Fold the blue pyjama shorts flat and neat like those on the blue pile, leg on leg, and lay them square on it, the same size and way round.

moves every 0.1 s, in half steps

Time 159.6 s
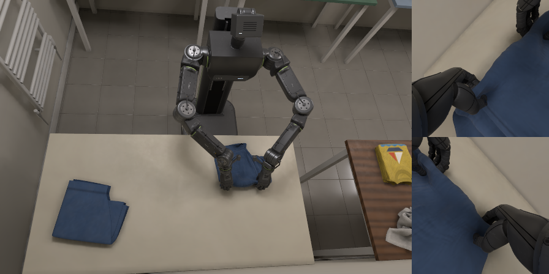C565 R569857348503599512524511404018t514530601i517559604m503562604r490563603l477565592e507791414 L611858349496599511511490599010t515465599i518445604m503441604r489438602l477437592e654786427

R498500511i500504501m500500501r500499499l500499500 L500500510t499499501i500506499r500508500l500507500
R499500513t499485503 L501498512t499504502i500503500m500501500r500503500l500503500
R498502511t499493502i500497500m500498500r500497500 L501500512t498510504i500499501m500499502r500499500l500499500
R497502511t500503500i500498500m501500500r500495500l500495500 L500500510t498514504i500496501m500498502r500497500l500497500
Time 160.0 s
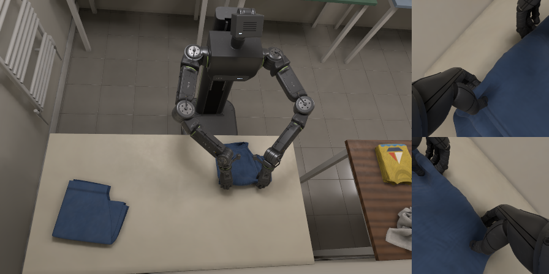C565 R569857349503599512524510404031t513519604i517562605m503562605r490562602l477564592e506790414 L611857350496599511511490599012t514468601i518444605m503442604r489442603l477441592e656786428

R497502511t501515497i500493499m500498499e496492501 L502500510t498511504i500498501m500500502r500500499l500499500
R497502511t503526492i500488497m500494499r500496500l500495500e496494501 L500502510m500501500r500501500
R496502509t504531487i500483495m500491498 L500502510t499504502i500502500m500503500r500504500l500502500
R498502507t503527488m500492498r500497500l500497500 L500502510t500497499i500504499m500503499r500506500l500506500
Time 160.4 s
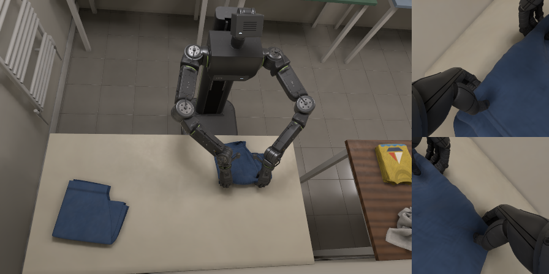C565 R568857351503599512524511404008t515536601i518555604m503556604r490558602l476559592e505789414 L611857352496599511511490599019t513474604i518443605m503443605r489443602l477441592e656785428

R498502507i499486495m500493498r500496500l500496500 L500502510t501485495i499510497m500506498l500506500
R498500509i499485495r500496500 L500502510t503474489i499516495m500508497r500504500l500505500
R496500509t502519490m500493498r500496500l501497500 L500502510t503473487i499516495m500508497
R496502509i500484495r500496500l501498500 L502502510r500502500l500502500
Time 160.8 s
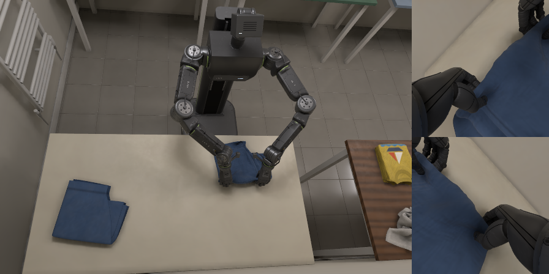C565 R568857352503599511524510404006t515537601i517555604m503555604r489555602l477555592e504789414 L611857353496599511511490599006t514465602i517447604m503447604r489447602l477447592e657785429

R496502509t502520489m501493498l501498500 L502502510t503478488i500515495m500507498r500503500l500502500
R497502511i499483495m501493498 L502502510t503478488i500516494l500502500
R497502511r500497500l500498500 L502502510t503478488r501503500l500502500
R497502511m500493498 L500502510t503477488i498517494m501508497r501504499l500502500
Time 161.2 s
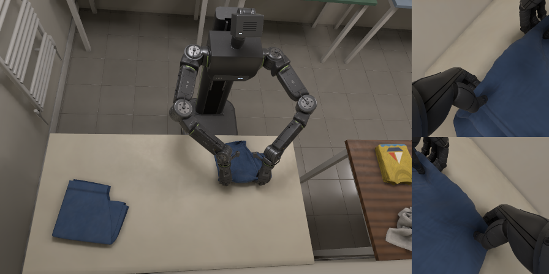C565 R568857353503599511524510404005t515537601i517555605m503554604r489553603l477553592e503789415 L611857354496599511511490599005t514465602i519447605m503448604r489449603l477449592e658785429

R496502509t502521489i500482494m500492498r500497500 L500502510i498517494
R496502509r500497499l500499500 L502502510
Rr500497499l500499500 L502502508t502476487i500518493m500509497l500501500
Rt501522488i499481494m501492497r500496499l500498500
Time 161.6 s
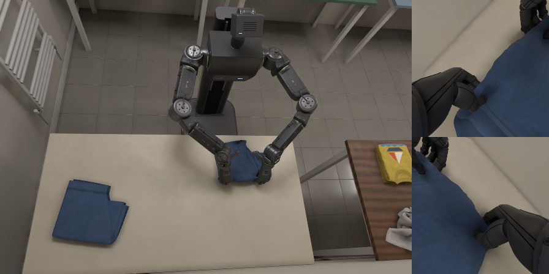C565 R568857354503599511524510404005t516537601i518555605m503554605r489552603l477552592e502789415 L611857355496599511511490599005t515465602i519447605m503448605r490449603l477450592e659785430

R497502505 L501502506
Ri499481493 Lr500504499l500501500
Rt502523487m500491497
Ri501481493
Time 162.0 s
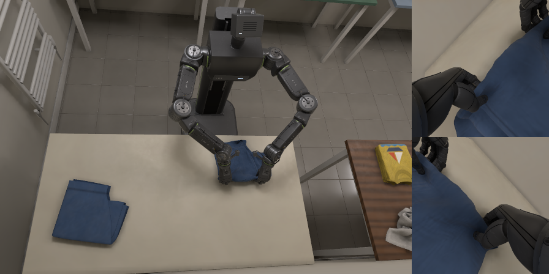C565 R568857354503599511524510404005t515536602i516555605m503553605r489551603l477551592e502789415 L611857355496599511511490599005t515465602i519447605m503448605r489450603l477451592e659785430

Rl500499500
Rr501497499
Rt501524487i499481493
hold
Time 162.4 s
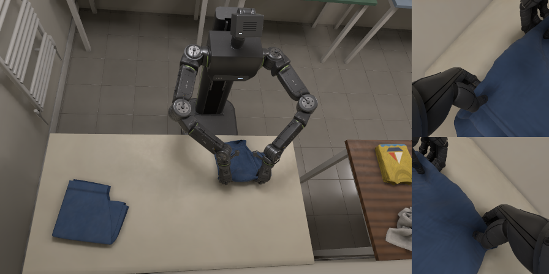C565 R567857354503599511524510404005t516536602i518554606m503553605r489551603l477550592e502789415 L611857355496599511511490599005t515465602i519447605m503448605r489450603l477451592e659785430

hold
Rr500496499
Ri499480492
R499494504 L501494504
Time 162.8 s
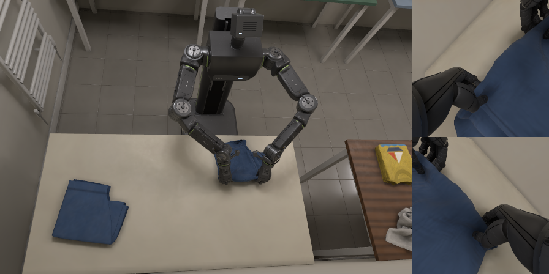C565 R567857354503599511524510404005t517537602i519555606m503553605r489551603l477550592e502789415 L611857355496599511511490599005t515465602i519447605m503448605r489450603l477451592e659785430

R498484507498500500500 L500484508498500499500
R498472511496500501500m501491496l500499499 L498472511i497518493
R497464513496500499500 L497464515496500501500
R494456518496500499500 L496456517496500501500i498518493
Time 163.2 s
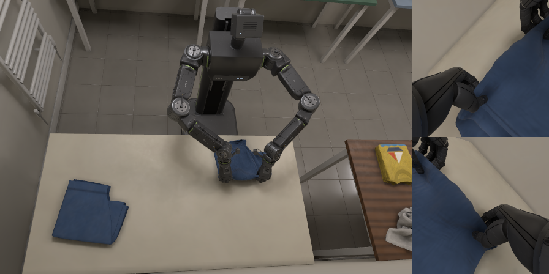C565 R567853355503599510524509403004t517536602i521554605m504552605r489550603l477549591e500787415 L611853357496599509511491599004t514465602i516447605m503449605r489451603l477451592e661783431

R493450520496500499500 L495450520494500501500
R491446523494500499500i496481493 L492446525494498499500
R490442527494500499500e471466507 L490444527494500499500t503475486e518468514
R487438530493500498500e469462510 L487438532494500501500e518466514
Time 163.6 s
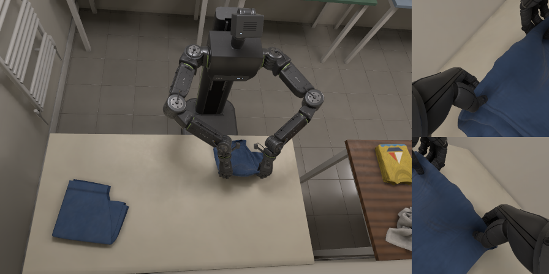C565 R566844359504600506524505403004t516537602i517554606m504552605r489549602l477549591e495782416 L610844360496600506510495599004t514465602i517447605m503449605r489451603l477451592e665778433

R485436532493500498500 L486436534494500501500e518466516
R481432540493500498500t501524486i500480492 L481432542492498502500l500501500e521466520
R476428547493498498500 L477428549492498500500
R470424553493498498500 L472424556492498500500
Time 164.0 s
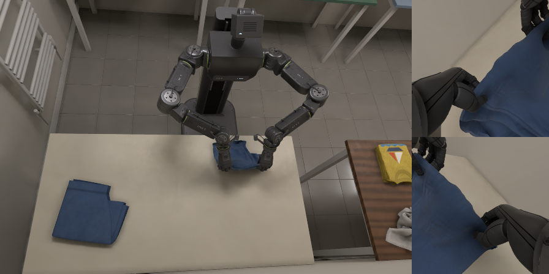C565 R563833365505600502525501403004t517536602i520554606m504552605r489549602l477549591e488776419 L607833366495600501510500600004t514465602i517447605m503449605r489451603l477452592e668772436

R467422558491498498500 L468422563492500500500
R464422562491500498500 L465424568492500502500
R462422565491498498500 L462424571492500502500
R463426567493498498500 L462426571492498502500m501509497e503460514
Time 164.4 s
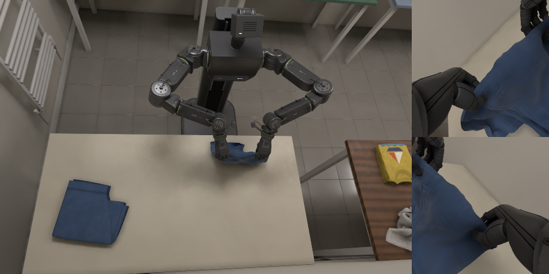C565 R558822373506600497525496403004t517536602i520554606m504552605r489549602l477549591e478770424 L602822376494600496509504599004t514465602i517447605m503449605r489451603l477452592e671767440

R465428566494498499500 L464428571492498500500
R466432564494500499500e454466540 L467434568
R468434561496500499500 L469438565496500499500i499519493
R471438559496500499500 L470440563496500501500r500503499e492460510
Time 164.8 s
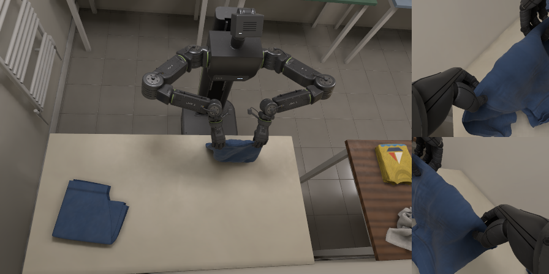C565 R552810384507599493526491404004t517536602i520554606m504552605r489549602l477549591e470765431 L595810388494599492508509599004t514465602i516447605m503449605r489451603l477452592e671760442

R473440558496498499500 L471442560494500501500i500519493e487446513
R472446556496498499500 L473446558r500503500e484434518
R474450554496498499500 L474450556496500501500t503474486e479428522
R475456549e472480538 L475456551496500501500m500509496l500501500e479430524
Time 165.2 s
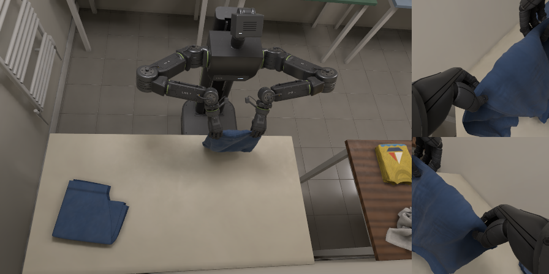C565 R547801393508599490526488404004t517537602i520554606m504552605r489549602l477549591e464762437 L591801397494599489508512599004t515465602i517448605m504449605r489451603l477452592e669751445

R478460546498500499500e476472539 L479460548i500519492r500504499e478434526
R481464542498500499500e480474536 L482466544498500499500e480448521
R485468539498500499500e481482531 L485470539498500499500m501510496e483462516
R488476528 L488478528t500473485
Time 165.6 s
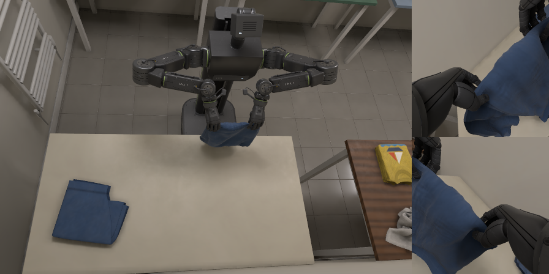C565 R544796399509599489526487404004t517537602i520554606m504552605r489549602l477549591e460758443 L588796403494599487508514599004t518465603i522448606m503450605r489452603l477453592e666741448

L494486516i495519492
Ll500501500
hold
Li498520492r501503499
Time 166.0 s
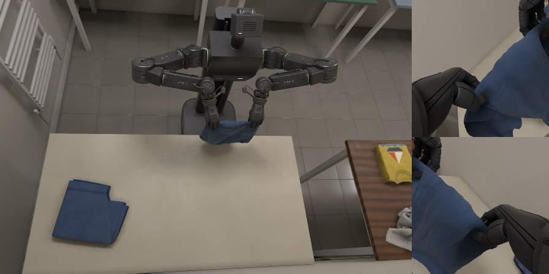C565 R543795401509599489526487404004t517537602i520554606m504552605r489549602l477549591e459757445 L587795405494599487508514599003t517464603i518447606m504450605r489453603l477454592e665740449

hold
hold
hold
Lm500510495
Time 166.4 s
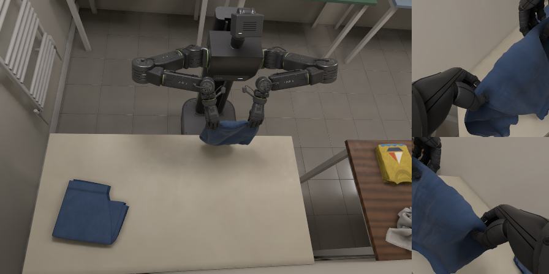C565 R543794401509599489526487404004t517537602i520554606m504552605r489549602l477549591e459757445 L587794405494599487508514599003t517465603i520448606m504450606r489453603l477454592e665740449

hold
hold
hold
hold
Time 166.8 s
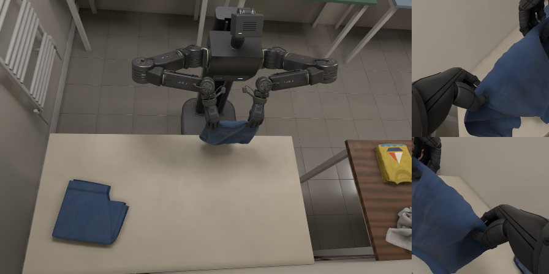C565 R543794401509599489526487404004t517537602i520554606m504552605r489549602l477549591e459757445 L587794405494599487508514599003t517465603i520448606m504450605r489453603l477454592e665740449

hold
hold
hold
hold
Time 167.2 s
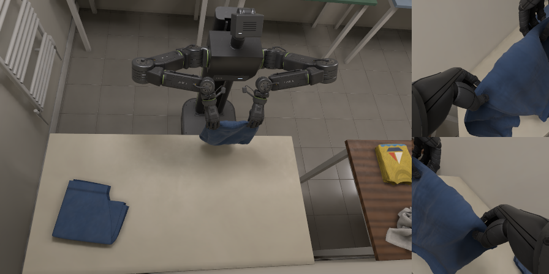C565 R543795401509599489526487404004t517537602i520554606m504552605r489549602l477549591e459757445 L587795405494599487508514599003t517465603i520448606m504450605r489453603l477454592e665740449

hold
hold
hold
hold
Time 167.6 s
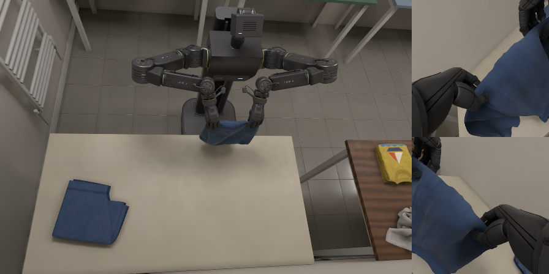C565 R543795401509599489526487404004t517537602i520554606m504552605r489549602l477549591e459757445 L587795405494599487508514599004t517465603i520448606m504450605r489453603l477454592e665740449

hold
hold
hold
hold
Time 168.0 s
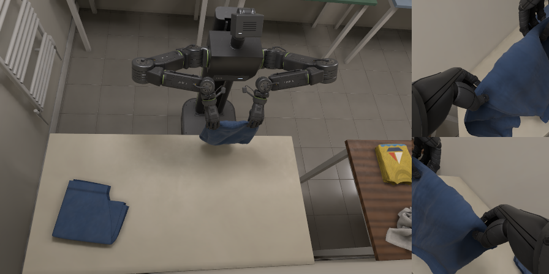C565 R543794401509599489526487404004t517537602i520554606m504552605r489549602l477549591e459757445 L587795405494599487508514599004t517465603i520448606m504450605r489453603l477454592e665740449

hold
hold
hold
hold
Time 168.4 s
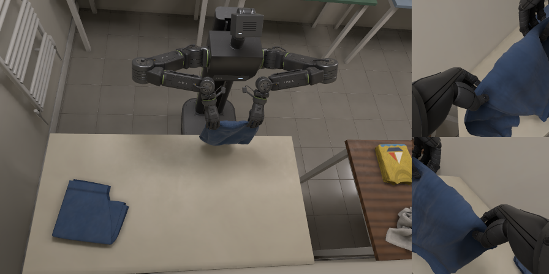C565 R543795401509599489526487404004t517537602i520554606m504552605r489549602l477549591e459757445 L587795405494599487508514599004t517465603i520448606m504450605r489453603l477454592e665740449

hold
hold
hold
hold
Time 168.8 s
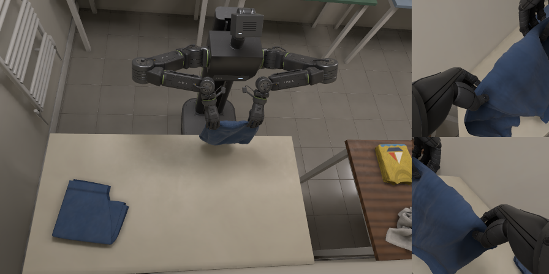C565 R543795401509599489526487404004t517537602i520554606m504552605r489549602l477549591e459757445 L587795405494599487508514599004t517465603i520448606m504450605r489453603l477454592e665740449

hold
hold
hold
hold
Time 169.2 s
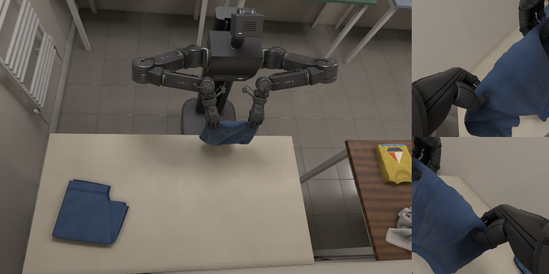C565 R543795401509599489526487404004t517537602i520554606m504552605r489549602l477549591e459757445 L587795405494599487508514599004t517465603i520448606m504450605r489453603l477454592e665740449

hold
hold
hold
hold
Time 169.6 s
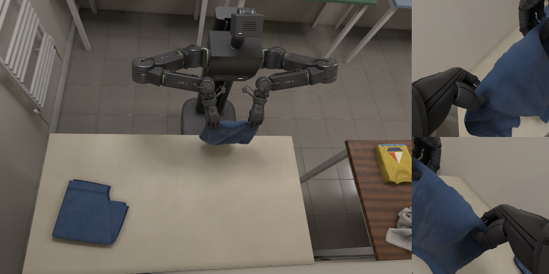C565 R543795401509599489526487404004t517537602i520554606m504552605r489549602l477549591e459757445 L587795405494599487508514599004t517465603i520448606m504450605r489453603l477454592e665740449

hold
B500499500
B502495499
B505489497
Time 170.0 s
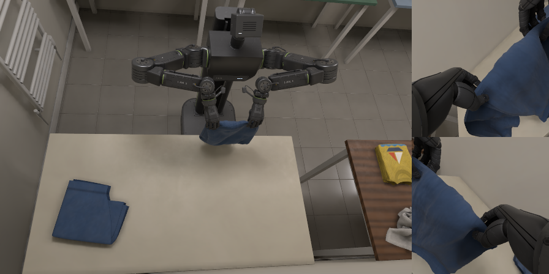C565 R542794400508599488526487404004t517537602i520554606m504552605r489549602l477549591e458757445 L586794404494599487508514599004t517465603i520448606m504450605r489453603l477454592e664740449

B509481495
B512474494
B515467493
B518461491
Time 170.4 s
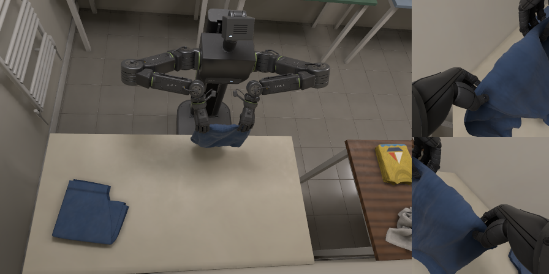C565 R529795394508599488524487404004t517537602i520554606m504552605r489549602l477549591e447757441 L573795398494599487510514599004t517465603i520448606m504450605r489453603l477454592e653740442

B520456490
B522451489
R499498502 B524446488
B527441486
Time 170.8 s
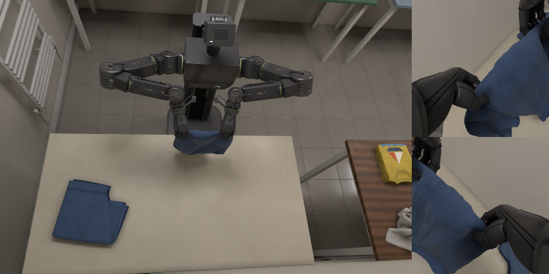C565 R508794387508599488522487403004t517536602i520554606m504552605r489549602l477549591e425757435 L552794389493599487513514598004t517465603i520448606m504450605r489453603l477454592e632740429

B528438485
B529435485
B530433485
B530432485
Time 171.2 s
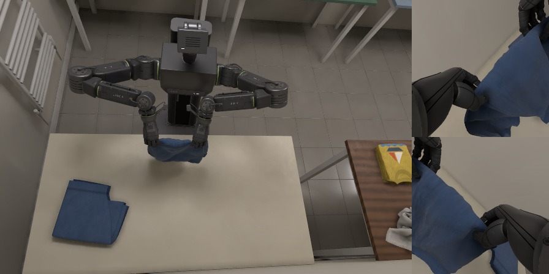C565 R472794374507599488517487402004t517536602i520554606m504552605r489549602l477549591e396757427 L516795374493599487518514597004t517465603i520448606m504450605r489453603l477454592e602740413

B530432484
B530432484
B530433485
B529435485
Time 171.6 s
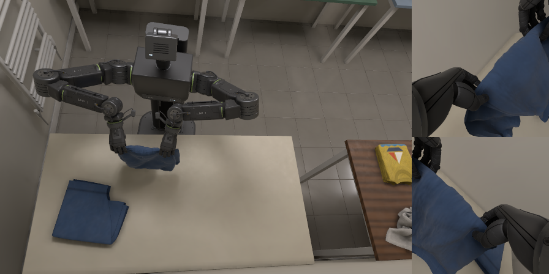C565 R438795365507599487513487402004t517536602i520554606m504552605r489549602l477549591e365757421 L482795362492599488522514597004t517465603i521448606m504450605r489453603l477454592e570740397

B528437486
B527440486
B525444487
B523449488
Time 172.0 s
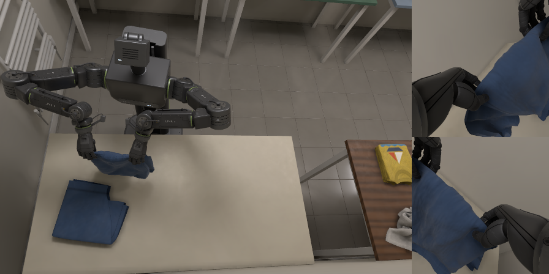C565 R412795358507599487509487401004t517536602i520554606m504552605r489549602l477549591e337757417 L455795355492599488526514596004t517465603i520448606m504450605r489453603l477454592e540740385

B521454490
B519460491
B516466492
B512473493
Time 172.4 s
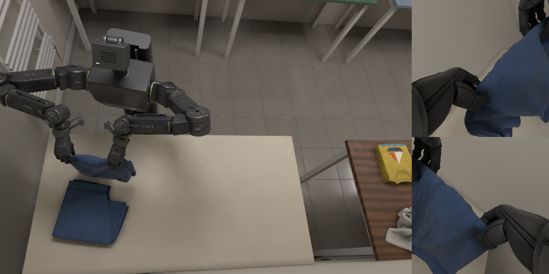C565 R389795353506599487506487401004t517536602i520554606m504552605r489549602l477549591e317757414 L432795348492599488529514595004t517465603i520448606m504450605r489453603l477454592e520740377

B509479495
B506486497
B503493499
hold
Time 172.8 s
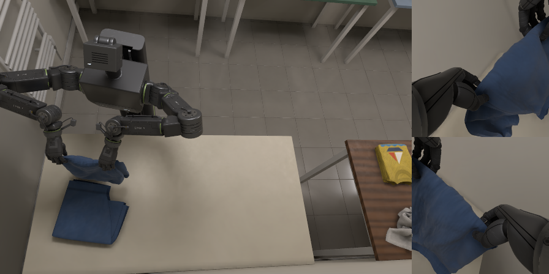C565 R383795352506599487505487401004t517536602i520554606m504552605r489549602l477549591e310757414 L426795347492599488529514595004t517465603i520448606m504450605r489453603l477454592e513740374

hold
hold
hold
hold
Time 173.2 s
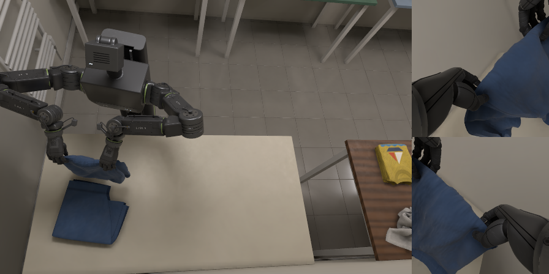C565 R383794353506599487505487401004t517536602i520554606m504552605r489549602l477549591e310757414 L427794347491599488529514595004t517465603i520448606m504450605r489453603l477454592e512740374

hold
hold
hold
hold
